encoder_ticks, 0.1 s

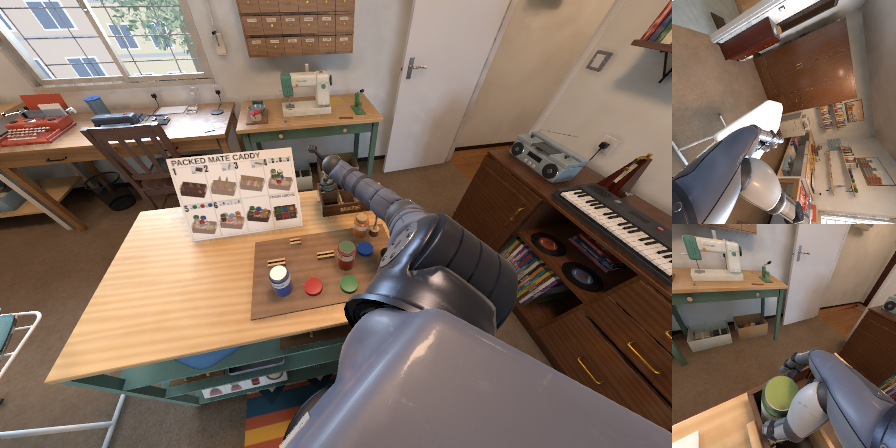R joints 21 51 -5 62 15 -58 94, 552 -700 93, 46 -2 -89, -4 -100 0, 72, tips 15 4 125, 24 90 126, 6 90 126, -10 40 62, -21 39 57. L joints 48 39 -7 132 9 -97 148, 556 336 573, 96 -23 17, -28 -86 42, 96, tips 15 12 123, 21 -106 124, 4 -106 125, -13 -107 122, -28 -104 102. Torso joints 780. Base. Head -57 47. Camera 94 -66 674, 37 -56 -74, -83 -55 0
2286,2628,1994,2758,2218,1384,3113,72,15,4,125,24,90,126,6,90,126,-10,40,62,-21,39,57,2589,2492,1963,3553,2145,946,3730,96,15,12,123,21,-106,124,4,-106,125,-13,-107,122,-28,-104,102,780,0,0,2048,1404,2588

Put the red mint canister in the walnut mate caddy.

2280,2641,2004,2790,2227,1355,3110,72,15,4,125,24,90,126,6,91,126,-10,40,64,-21,39,59,2588,2492,1963,3553,2145,946,3730,96,15,12,123,21,-106,124,4,-106,125,-13,-107,122,-28,-104,102,780,0,0,2048,1405,2588
